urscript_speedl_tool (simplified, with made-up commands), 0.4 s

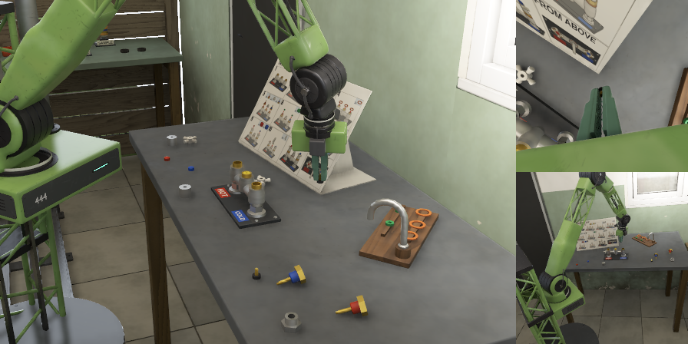R 139 569 1256, 8 98 19, 98 -3 -21, 5. Base. Camera 616, 0 40 92, 100 0 0

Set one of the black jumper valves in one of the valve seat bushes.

speedl(in_tool([0.007, -0.209, -0.078, -0.07, -0.01, -0.03]), a=5)
rq_move(255)
set_base([0.000, 0.000, 0.000])
